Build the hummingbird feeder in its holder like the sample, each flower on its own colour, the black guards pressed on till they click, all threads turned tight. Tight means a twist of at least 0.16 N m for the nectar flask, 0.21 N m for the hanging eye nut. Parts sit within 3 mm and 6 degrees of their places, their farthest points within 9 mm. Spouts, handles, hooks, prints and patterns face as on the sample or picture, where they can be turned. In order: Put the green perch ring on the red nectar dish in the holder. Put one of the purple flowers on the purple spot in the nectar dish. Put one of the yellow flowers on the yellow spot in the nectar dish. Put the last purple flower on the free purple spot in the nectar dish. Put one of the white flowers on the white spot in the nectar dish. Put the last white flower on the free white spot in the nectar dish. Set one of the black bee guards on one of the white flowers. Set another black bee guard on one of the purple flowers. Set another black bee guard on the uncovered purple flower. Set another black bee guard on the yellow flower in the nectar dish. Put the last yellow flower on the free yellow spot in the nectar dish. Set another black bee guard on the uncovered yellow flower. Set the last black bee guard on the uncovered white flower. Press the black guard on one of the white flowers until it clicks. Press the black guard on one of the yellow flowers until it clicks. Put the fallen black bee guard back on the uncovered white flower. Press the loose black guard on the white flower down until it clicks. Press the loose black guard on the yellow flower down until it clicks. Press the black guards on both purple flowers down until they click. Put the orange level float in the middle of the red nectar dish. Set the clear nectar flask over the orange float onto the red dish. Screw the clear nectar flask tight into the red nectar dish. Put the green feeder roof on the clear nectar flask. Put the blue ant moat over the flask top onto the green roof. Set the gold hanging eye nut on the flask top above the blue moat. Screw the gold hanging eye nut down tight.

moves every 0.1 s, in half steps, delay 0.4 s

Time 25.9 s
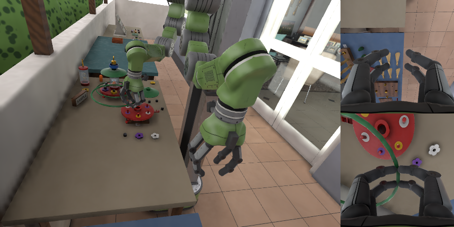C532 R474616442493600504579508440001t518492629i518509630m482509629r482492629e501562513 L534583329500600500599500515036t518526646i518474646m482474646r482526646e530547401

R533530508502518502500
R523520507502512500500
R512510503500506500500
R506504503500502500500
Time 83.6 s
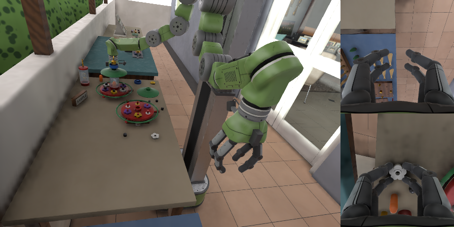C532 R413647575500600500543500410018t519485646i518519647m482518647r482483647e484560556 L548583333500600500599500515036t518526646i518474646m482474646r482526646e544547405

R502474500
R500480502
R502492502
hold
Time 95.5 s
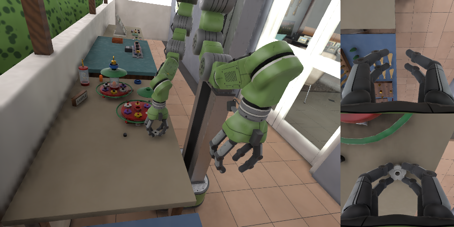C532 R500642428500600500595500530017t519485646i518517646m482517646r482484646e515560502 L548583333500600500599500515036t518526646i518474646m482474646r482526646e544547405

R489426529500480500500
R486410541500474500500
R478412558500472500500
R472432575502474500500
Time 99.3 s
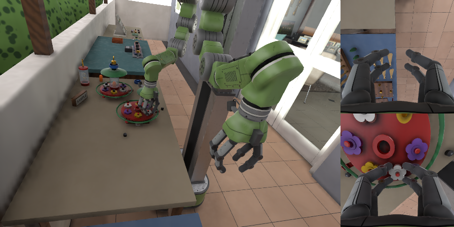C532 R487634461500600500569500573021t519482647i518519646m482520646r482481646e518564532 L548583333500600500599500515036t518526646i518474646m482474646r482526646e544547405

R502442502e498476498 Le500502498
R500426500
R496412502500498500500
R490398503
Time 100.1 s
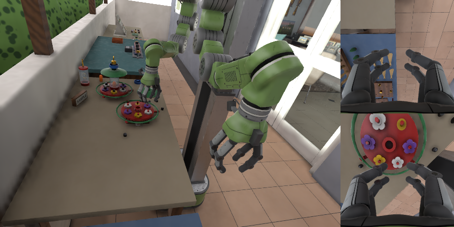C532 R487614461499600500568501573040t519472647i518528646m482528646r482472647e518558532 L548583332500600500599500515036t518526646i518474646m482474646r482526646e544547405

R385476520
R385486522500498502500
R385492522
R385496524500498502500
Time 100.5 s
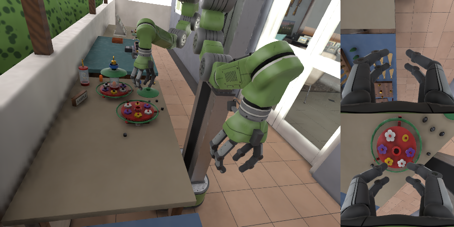C532 R476597464500600500567500574040t519472647i518528646m482528646r482472647e514550528 L548583333500600500599500515036t518526646i518474646m482474646r482526646e544547405

R387496526500498502500
R388498532
R391500543500498502500
R396500553
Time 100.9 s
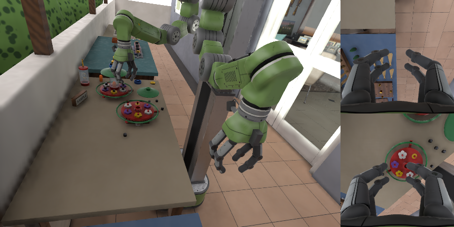C532 R452594467501600500566500575040t519472647i518528646m482528646r482472647e503546523 L548583332500600500599500515036t518526646i518474646m482474646r482526646e544547405

R404498566500498504500
R415498577500498504500
R428500589500498502500
R439500600500498502500
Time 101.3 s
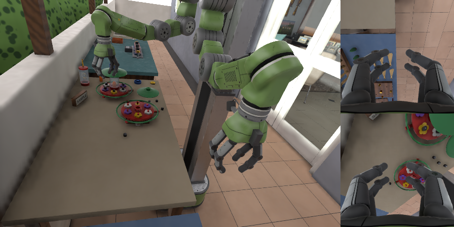C532 R428593474501600500565499576040t519472647i518528646m482528646r482472647e489542519 L548583332500600500599500515036t518526646i518474646m482474646r482526646e544547405

R452500610500498502500
R466498613
R477498616502498502500
R489498618
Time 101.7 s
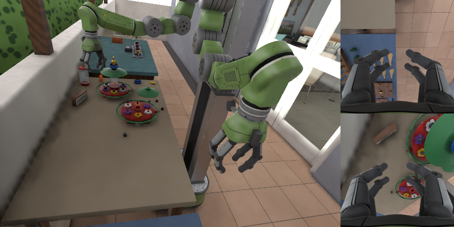C532 R410593489500600500564500577040t519472647i518528646m482528646r482472647e479539523 L548583333500600500599500515036t518526646i518474646m482474646r482526646e544547405

R497502620502498500500
R499504621500498500500
R497510618500498500500
R497518618500498500500
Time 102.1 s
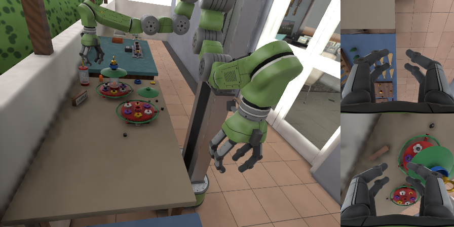C532 R402593511500600500563501578040t519472647i518528646m482528646r482472647e476539532 L548583333500600500599500515036t518526646i518474646m482474646r482526646e544547405

R498530614502498500500
R499546606502498500500
R500566591502498500500
R501586566500498500500e495518524 Le500502500
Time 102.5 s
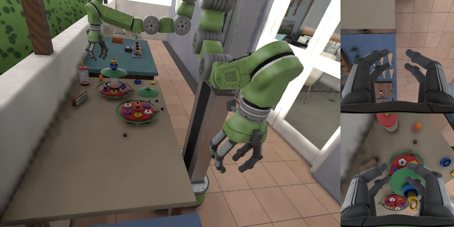C532 R401594536500600499562501578040t519472647i518528646m482528646r482472647e478540542 L548583333500600500599500515036t518526646i518474646m482474646r482526646e544547405

R502600540
R502604516502498502500
R502598504502498502500
R502584498
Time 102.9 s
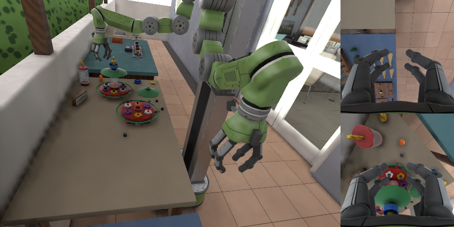C532 R401604557500600500561500580040t519472647i518528646m482528646r482472647e477542550 L548583333500600500599500515036t518526646i518474646m482474646r482526646e544547405

R500562498500498502500
R502542498
R502524500
hold
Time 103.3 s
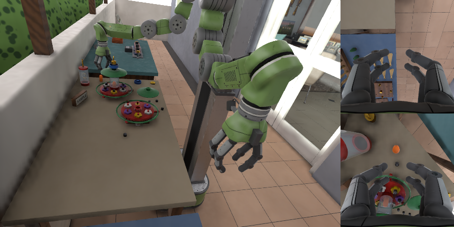C532 R401624563500600500559500580040t519472647i518528646m482528646r482472647e476548552 L548583333500600500599500515036t518526646i518474646m482474646r482526646e544547405

hold
hold
hold
R500518500t500505500i500495500m500495500r500505500
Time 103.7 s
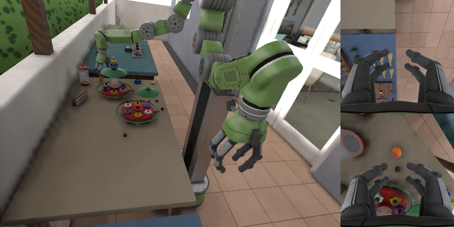C532 R401634562500600500559500581040t519472647i518528646m482528646r482472647e474550552 L548583333500600500599500515036t518526646i518474646m482474646r482526646e544547405

R500538502
R502550502t500505500r500505500
R502548502t500502500r500502500
R502538500t500503499i500497499m500497499r500503499
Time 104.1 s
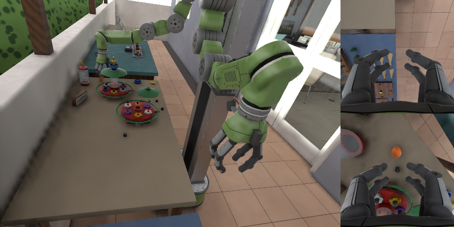C532 R401635562500600500559500581040t519472647i518528646m482528646r482472647e474550552 L548583333500600500599500515036t518526646i518474646m482474646r482526646e544547405

R502526502t500501500i500499500m500499500r500501500
Rt500502499i500497499m500497499r500503499
Ri500498500m500498500
Rt500501500i500499500m500499500r500501500
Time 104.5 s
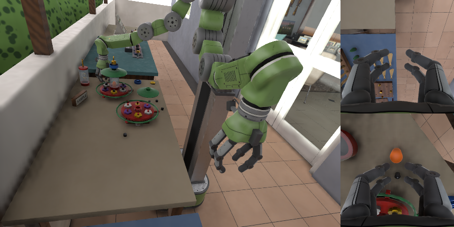C532 R401645562500600500559500581030t519478647i518523646m482523646r482477646e471551552 L548583333500600500599500515036t518526646i518474646m482474646r482526646e544547405

R502500500t500501500i500499500m500499500r500501500
Rt500500501i500500501m500500501r500500501
R502502502t500505501i500494501m500494501r500506501
Ri500496501m500496501r500504501
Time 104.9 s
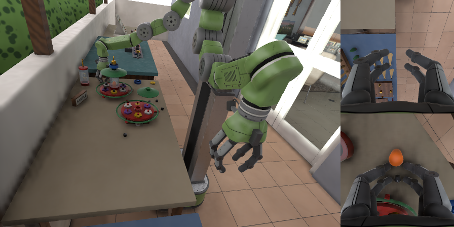C532 R401647562500600500559500581025t519480646i518521646m482521646r482480646e470552553 L548583333500600500599500515036t518526646i518474646m482474646r482526646e544547405

Rt500505499i500493498m500493498r500507498
Rt500510496i500485495m500485495r500514495
Rt500513494i500481492m500481492r500519492
hold
Rt500505498i500492496
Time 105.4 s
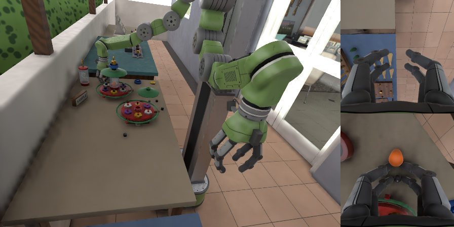C532 R401647562500600500559500581016t519485647i518516647m482517646r482484646e470552553 L548583333500600500599500515036t518526646i518474646m482474646r482526646e544547405

Ri500493497
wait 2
R502490500
R502480500t500502499i500497499m500487495r500512495
R500470502t500495502i500506502m500497499r500503499
R502464502i500507502
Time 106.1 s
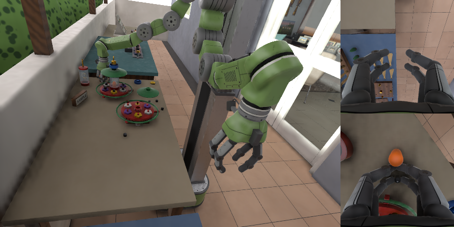C532 R401647562500600500559500581000t519493643i518505642m482514645r482487645e470552553 L548583333500600500599500515036t518526646i518474646m482474646r482526646e544547405

R502454502i500505502
R502448500t500503499i500497499m500490497r500510497
R500442500t500509496i500488495m500483493r500516493
R500440498i500488495m500483493r500517493
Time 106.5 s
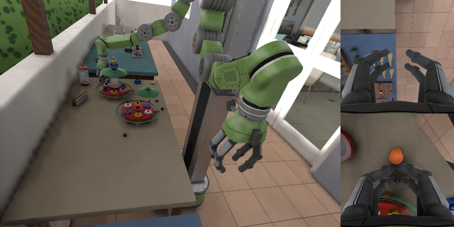C532 R401644562500600500559500581000t519492644i518506643m482514646r482486646e472552552 L548583333500600500599500515036t518526646i518474646m482474646r482526646e544547405

R496438481
R488434461t500498501i500502501m500493498r500508498
R482428442t500495502i500506502m500497499r500503499
R479418433i500506502
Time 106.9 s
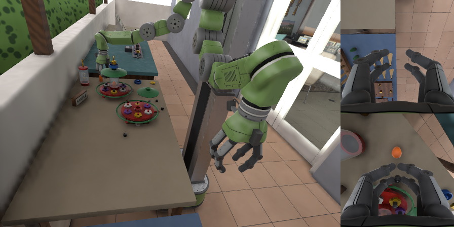C532 R401634562499600500559500581000t519492644i518506643m482514646r482486646e475551552 L548583333500600500599500515036t518526646i518474646m482474646r482526646e544547405

R477414429t500499501i500502501m500494498r500507498
R478414427t500506498i500493497m500487495r500513495
R478418423t500509496i500488495m500483493r500517493
R477426417m500483493
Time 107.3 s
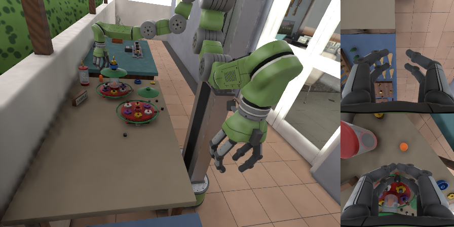C532 R398620555499600500559500581000t519491644i518507643m482515646r482486646e475547549 L548583333500600500599500515036t518526646i518474646m482474646r482526646e544547405

R473434411t500502499i500497499m500487495r500513495
R472444404t500495502i500506503m500497499r500503499
R468458400t500495502i500507503
R469472396i500505502e453452447 Le500502500
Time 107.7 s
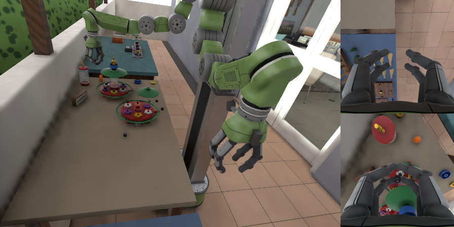C532 R393603539499600500559500581000t519493644i518505643m482514646r482486646e471540543 L548583333500600500599500515036t518526646i518474646m482474646r482526646e544547405

R471484394t500503499i500496498m500490496r500510496
R480492391t500509496i500488494m500483493r500517493e462468442
R503498394i500488494e484496444 Le500500498
R531498399i500492496m500483493r500517493e512512449
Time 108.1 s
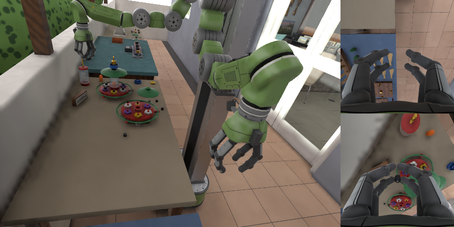C532 R387591520500600500559500581003t519489645i518509645m482515646r482486646e463531534 L548583333500600500599500515036t518526646i518474646m482474646r482526646e544547405

R567496421t500498501i500502501m500492497r500507497e544532466
R594498446t500495502i500506503m500497499r500503499e568550485
R612504470e584556501 Le498500498
R617508482t500499500i500502501m500494498r500507498
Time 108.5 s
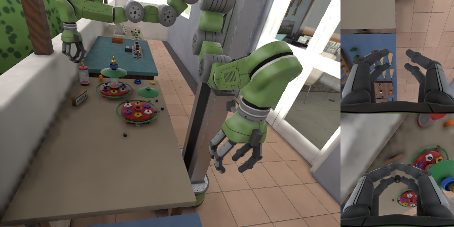C532 R383590497500600501559499581000t519493643i518505642m482514646r482487646e456525522 L548584332500600500599500515036t518526646i518474646m482474646r482526646e544547405

R616518488t500506498i500493497m500487495r500513495
R614530488t500509496i500488494m500483493r500517493
R608540487m500483493
R606550487t500502499i500497498m500487495r500513495
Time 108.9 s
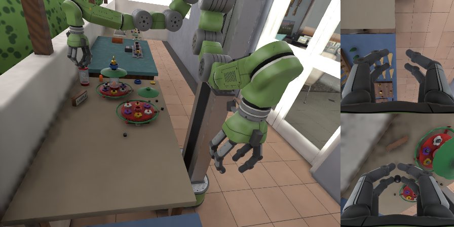C532 R399589483499600500559501581004t519489645i518509645m482515646r482485646e469534518 L548583332500600500599500515036t518526646i518474646m482474646r482526646e544547405

R602562489t500495502i500506502m500497499r500503499
R596568490i500507503
R587570491i500505502
R579566492t500503499i500496499m500490496r500510496
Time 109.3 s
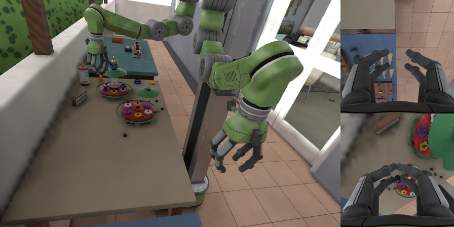C532 R422595480499600500559501581000t519493643i518505642m482514646r482486646e487544521 L548583333500600500599500515036t518526646i518474646m482474646r482526646e544547405

R567556493t500508496i500488494m500483493r500517493
R555546496t500508496i500488494
R538532498i500492496r500517493
R526522499t500498501i500502501m500492497r500508497
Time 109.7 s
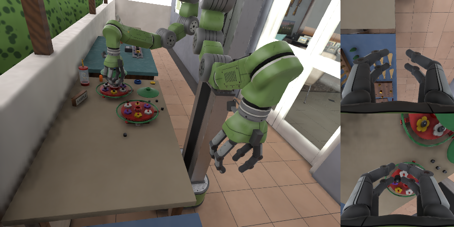C532 R442608477499600500559500581006t519489645i518511645m482515646r482485646e501554526 L548583332500600500599500515036t518526646i518474646m482474646r482526646e544547405

R514510500t500495502i500506503m500497499r500503499
hold
Rt500499501i500502501m500494498r500506498
Rt500506498i500493497m500487495r500513495
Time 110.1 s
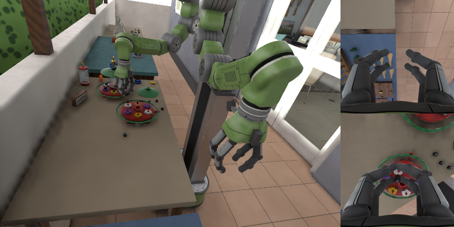C532 R453618476500600500559500581000t519493643i518505642m482514646r482486646e508559530 L548583333500600500599500515036t518526646i518474646m482474646r482526646e544547405

Rt500509497i500488495m500483493r500517493
Rt500507497m500483493
Rt500501500i500497499m500488496r500512496
R502502502t500495501i500506502m500497499r500503499
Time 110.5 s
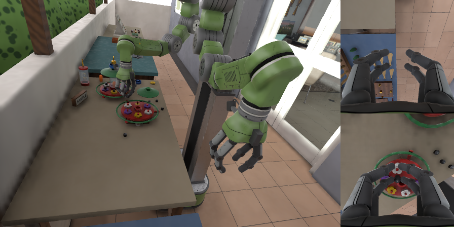C532 R455619475500600500559500581005t519489645i518510645m482515646r482486646e509559530 L548583333500600500599500515036t518526646i518474646m482474646r482526646e544547405

R500516502i500507502
R500532500t500497501i500505502
R500542502t500503499i500496498m500490496r500510496
R500542502t500508497i500488495m500483493r500517493
R502532502500500500500t500508497i500488495m500483493r500517493
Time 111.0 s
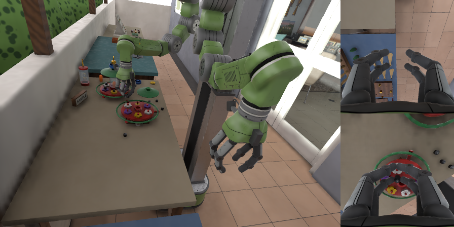C532 R455620475500600500559500581000t519491644i518506643m482514646r482486646e509559530 L548583333500600500599500515036t518526646i518474646m482474646r482526646e544547405

R502520502
R502514502t500499500i500502501m500493497r500508497
R502514502t500496501i500506502m500497499r500503499
Ri500506502
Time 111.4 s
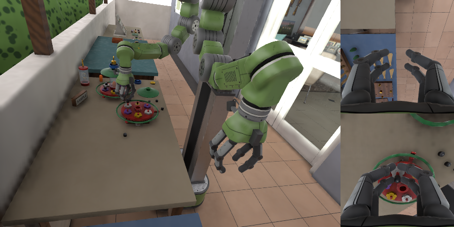C532 R454627475500600500559500581000t519492644i518506643m482514646r482486646e509561530 L548583333500600500599500515036t518526646i518474646m482474646r482526646e544547405

Rt500499501i500502501m500493498r500506498
Rt500505498i500493497m500487495r500513495
Rt500508497i500488495m500483493r500517493
Rm500483493
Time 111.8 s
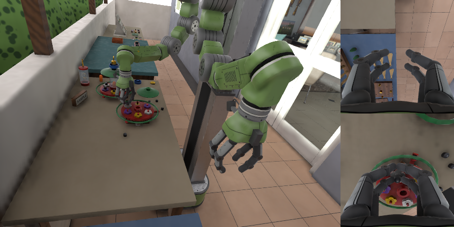C532 R454631475500600500559500581000t519491644i518506643m482515646r482486646e509562529 L548583333500600500599500515036t518526646i518474646m482474646r482526646e544547405

Rt500501499i500498499m500488495r500512495
Rt500495502i500506502m500497499r500503499
Ri500507502
Ri500505502
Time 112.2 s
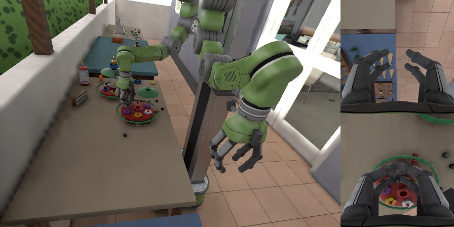C532 R454632475500600500559500581000t519492644i518505643m482514646r482486646e509563529 L548583333500600500599500515036t518526646i518474646m482474646r482526646e544547405

Rt500504498i500496498m500489496r500511496
Rt500509496i500488495m500483493r500517493
Ri500488495m500483493
Ri500492497
Rt500498501i500503502m500493498r500506498
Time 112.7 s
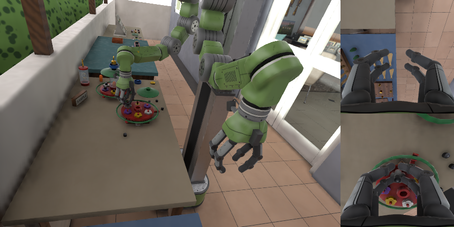C532 R454632475500600500559500581006t519488645i518510644m482515646r482486646e509563529 L548583333500600500599500515036t518526646i518474646m482474646r482526646e544547405

Rt500495502i500506503m500497499r500503499
Ri500506502r500503499
R502500502t500495501i500507501m500499499r500501499
R502502502t500493501i500509501m500503500r500496500
Rt500491501i500511501m500506500r500493500
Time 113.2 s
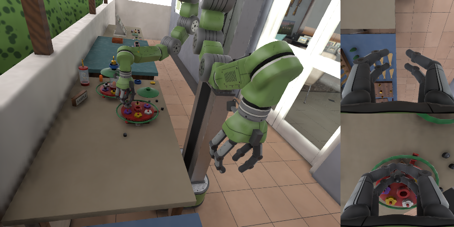C532 R454632475500600500559500581000t519491644i518506643m482515646r482486646e509563529 L548583333500600500599500515036t518526646i518474646m482474646r482526646e544547405

R502498502i500508502m500506501
R500488502i500505501r500495501
R502480502
R502470502r500499500
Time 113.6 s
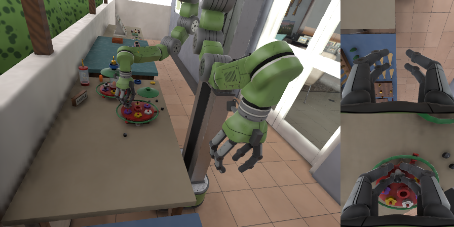C532 R454632475500600500559500581015t519484646i518515645m482516646r482484646e509563530 L548583333500600500599500515036t518526646i518474646m482474646r482526646e544547405

R504460502500498500500
R504440502500492500500
R513430505500486500500
R548438517500482500500
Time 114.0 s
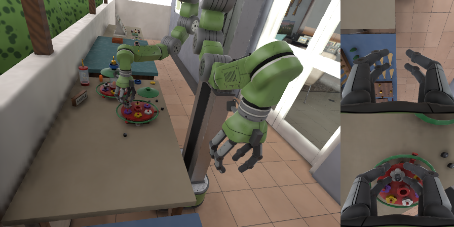C532 R454629475500600500559500581027t519479646i518521647m482521647r482478647e509562530 L548583332500600500599500515036t518526646i518474646m482474646r482526646e544547405

R583456531500480498500
R606476540500478498500
R612490540500478498500
R614500540502478500500
